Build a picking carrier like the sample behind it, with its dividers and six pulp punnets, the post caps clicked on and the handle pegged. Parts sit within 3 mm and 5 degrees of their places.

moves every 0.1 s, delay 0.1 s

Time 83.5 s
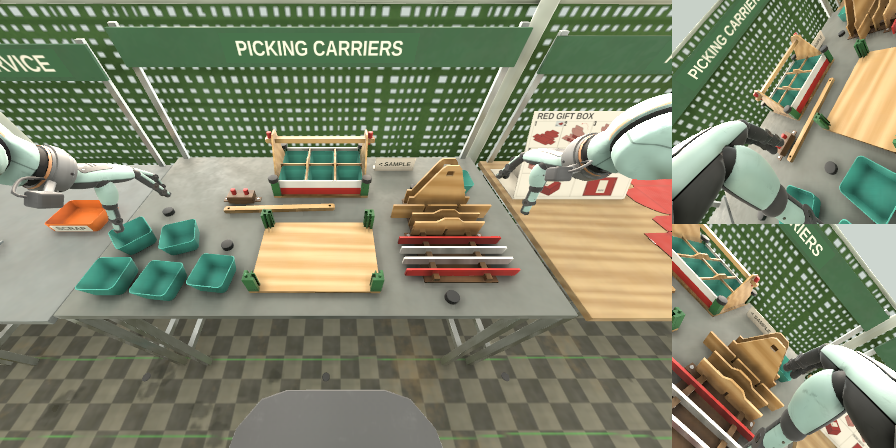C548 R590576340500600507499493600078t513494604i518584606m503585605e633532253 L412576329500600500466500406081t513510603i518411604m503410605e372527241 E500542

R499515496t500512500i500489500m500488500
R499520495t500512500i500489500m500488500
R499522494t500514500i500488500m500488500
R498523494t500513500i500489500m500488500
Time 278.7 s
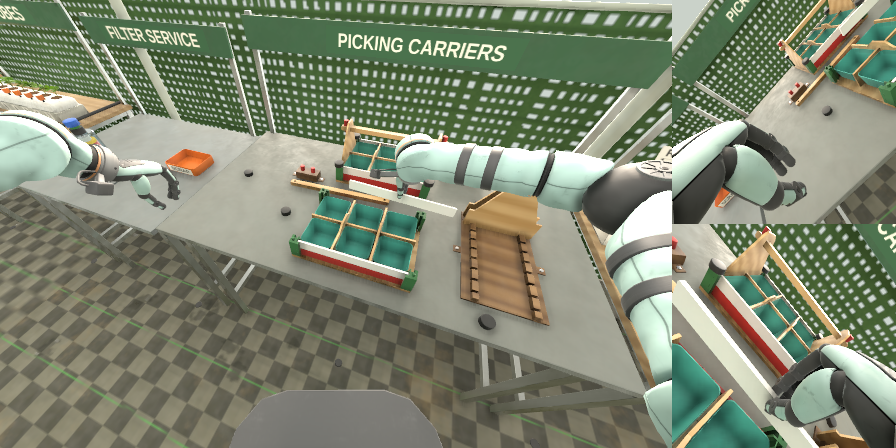C548 R542607379504600501530497595001t513531604i517546606m503545606e586549307 L412584343500600500467500406018t513476605i518445605m503446605e372542255 E500542

R470502521
R481512513501499500500
R492517507
R500517501
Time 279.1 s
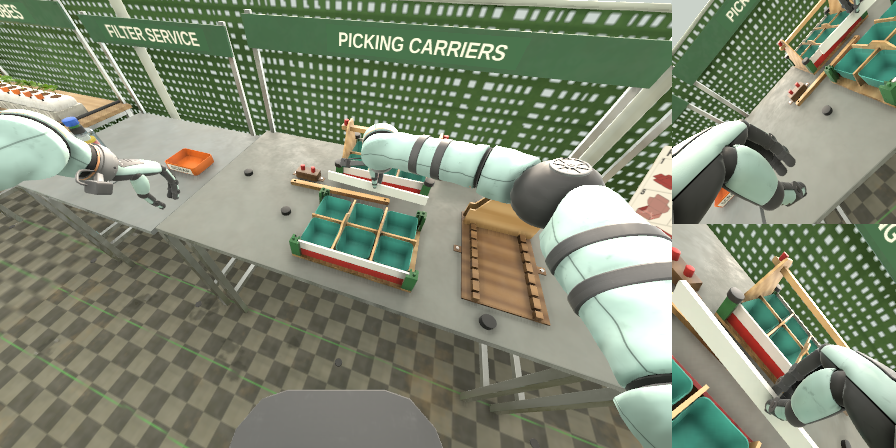C548 R530610387504600502529497596001t513531604i517546606m503545606e572553310 L412584343500600500467500406018t513476605i518445605m503446605e372542255 E500542

R502510499
hold
hold
hold
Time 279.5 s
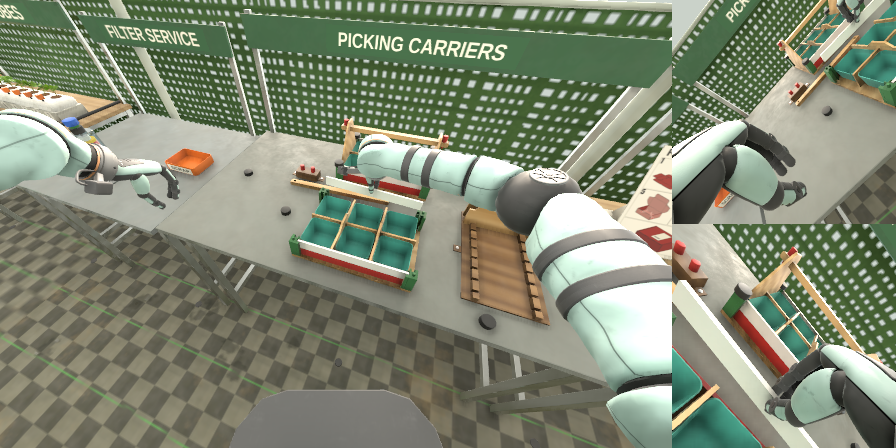C548 R529614387504600503529496596001t513531604i517546606m503545606e571555310 L412584343500600500467500406018t513476605i518445605m503446605e372542255 E500542

hold
hold
R503499498
hold
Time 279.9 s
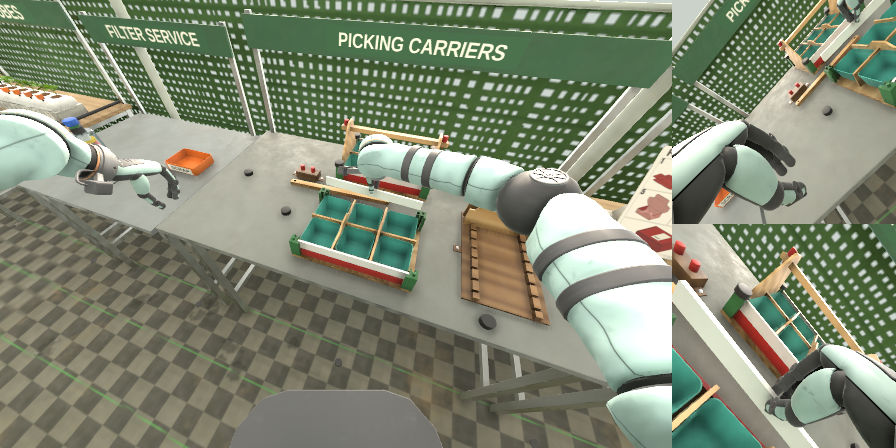C548 R530614387504600503529496596001t513531604i517546606m503545606e572555310 L412584343500600500467500406018t513476605i518445605m503446605e372542255 E500542

R502498498
hold
hold
R501500498500499498500
